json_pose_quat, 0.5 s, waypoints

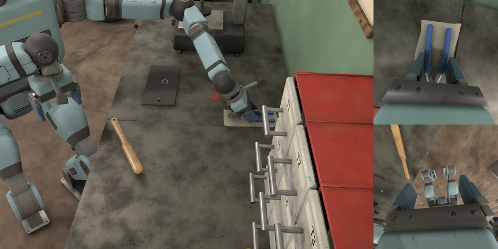R 556 -32 291, 0 0 -100, 0 -100 0, 94. L 731 586 26, 44 46 -77, 72 -69 0, 48. Camera 1359 -278 951, -55 48 -69, 65 76 1
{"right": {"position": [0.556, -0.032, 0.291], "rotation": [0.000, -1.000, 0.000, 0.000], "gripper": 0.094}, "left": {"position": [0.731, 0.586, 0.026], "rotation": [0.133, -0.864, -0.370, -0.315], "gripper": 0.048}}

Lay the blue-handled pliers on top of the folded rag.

{"left": {"position": [0.731, 0.585, 0.027], "gripper": 0.066}}
